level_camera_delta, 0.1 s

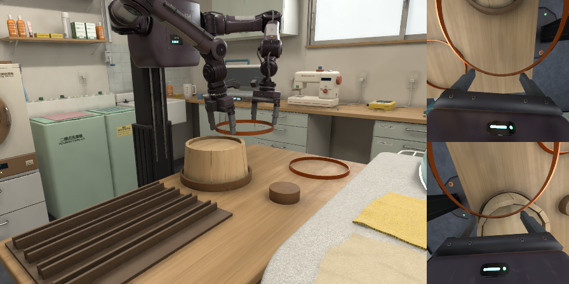R 27 239 1073, 11 99 8, 64 -1 -77, 101. L 201 238 1218, -10 99 -8, -64 0 77, 101. Base. Camera 401, -1 26 97, 100 3 0

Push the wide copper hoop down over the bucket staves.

R475499463502498498499 L463500459499498502499 B500500500
